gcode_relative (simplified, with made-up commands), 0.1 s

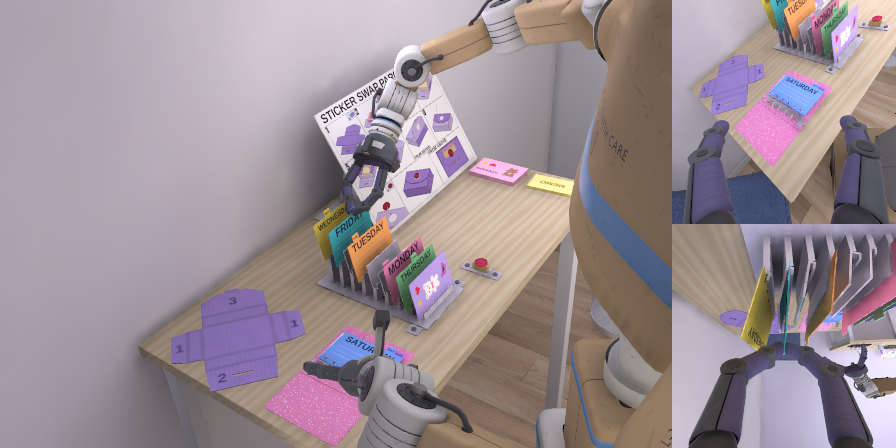R 449 -381 146, 36 69 -63, -85 52 8, 0, tips 0 -6 145, 0 6 146. L 405 16 121, 27 -75 -60, -96 -18 -21, 126, tips 0 75 146, 0 -74 147. Base. Camera 293 706 820, 15 -83 -54, -99 -11 -10

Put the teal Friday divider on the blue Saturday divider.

T1 G91 G1 X3.4 Y-1.7 Z5.9 A1.1 B1.4 C0.0 S0.0
